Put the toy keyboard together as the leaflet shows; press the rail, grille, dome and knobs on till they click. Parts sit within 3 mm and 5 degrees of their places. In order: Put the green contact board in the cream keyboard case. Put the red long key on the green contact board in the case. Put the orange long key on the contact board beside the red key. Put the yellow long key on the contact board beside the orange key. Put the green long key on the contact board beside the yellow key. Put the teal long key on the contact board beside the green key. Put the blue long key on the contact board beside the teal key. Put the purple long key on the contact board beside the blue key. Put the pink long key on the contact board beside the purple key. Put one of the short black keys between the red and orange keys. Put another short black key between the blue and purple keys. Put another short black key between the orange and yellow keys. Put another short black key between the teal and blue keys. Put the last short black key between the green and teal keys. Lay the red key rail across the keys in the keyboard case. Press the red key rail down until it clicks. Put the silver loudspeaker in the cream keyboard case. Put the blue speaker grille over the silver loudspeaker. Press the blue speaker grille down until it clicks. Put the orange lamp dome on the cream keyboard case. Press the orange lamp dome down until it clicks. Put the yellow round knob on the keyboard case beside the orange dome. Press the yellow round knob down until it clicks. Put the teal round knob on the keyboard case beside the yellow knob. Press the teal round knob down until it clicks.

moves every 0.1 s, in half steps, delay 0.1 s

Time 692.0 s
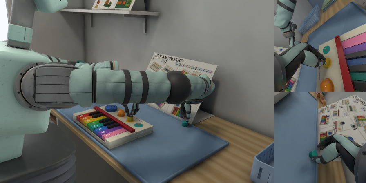C518 R560606486500600500482500598034t513516604i518562605m503563605e530546402 L498600475500600501406500534000t512469605i518458605m503456605e421569530

Li500490500m500493500
L495490498t500502500i500496500m500497500
Li500499500
Li500501500
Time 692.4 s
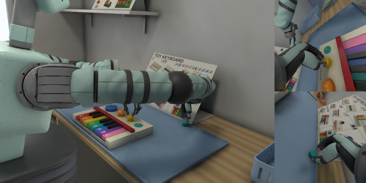C518 R560606486500600500482500598034t513516604i518562605m503563605e530546402 L498599475500600500406500533014t512474604i518446605m503447605e422567530

R497500499
R497508497
R496518495500502500500
R497522497
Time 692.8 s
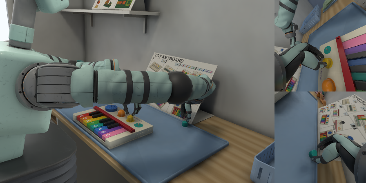C518 R560607485500600500482500598034t513516604i518562605m503563605e530546402 L498599475500600500406500533015t512474604i518447605m503447605e421567530

R497520497
R497510499
R497500499
hold
